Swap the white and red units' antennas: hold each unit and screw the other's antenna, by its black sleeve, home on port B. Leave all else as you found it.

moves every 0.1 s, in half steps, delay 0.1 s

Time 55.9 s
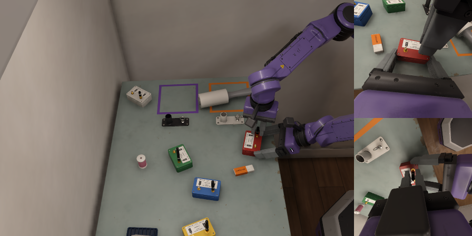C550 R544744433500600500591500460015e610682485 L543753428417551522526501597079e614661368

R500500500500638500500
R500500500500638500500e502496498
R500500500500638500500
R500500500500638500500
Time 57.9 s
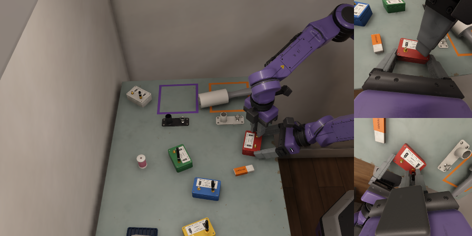C550 R544745433500600500439499579015e610683485 L543753428417551522526501597079e614661368

hold
hold
R500500500500492500500
R500500500500454500500
R500500500500410500500
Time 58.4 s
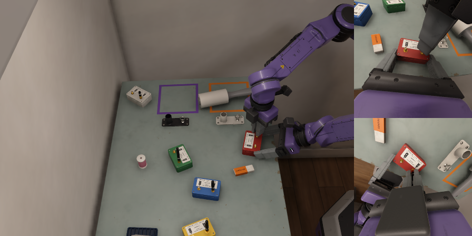C550 R544745433500600500438500579007e610683485 L543753428417551522526501597079e614661368

R500500500500378500500
R500500500500366500500
R500500500500362500500
R500500498500362500500
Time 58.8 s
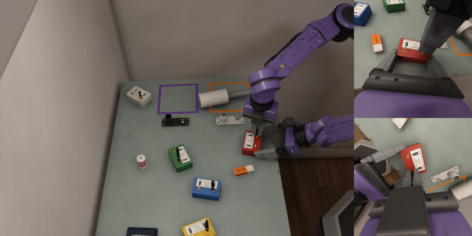C550 R544745434500600500404500528007e610683485 L543753428417551522526501597079e614661368

R500500498500362500500
R500500498500362500500
R500500500500362500500
R500500500500362500500
